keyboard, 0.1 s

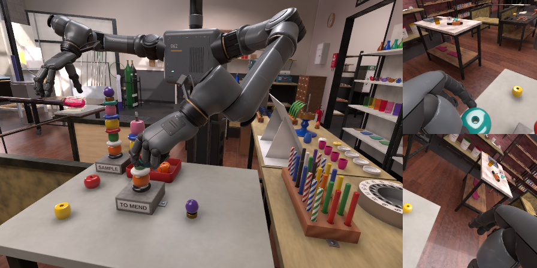R -473 94 728, 0 100 0, -43 0 -90, 96, tips 17 -13 122, 29 106 123, 6 107 125, -18 107 121. L -112 205 432, -34 87 36, 65 -5 76, 26, tips 16 -16 124, 26 -72 125, 6 -45 63, -13 -42 57. Camera 401, 1 31 95, 100 -3 0

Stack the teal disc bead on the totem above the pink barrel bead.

L> a5 r18 w12 e1 x15 ring 0 -2 -2
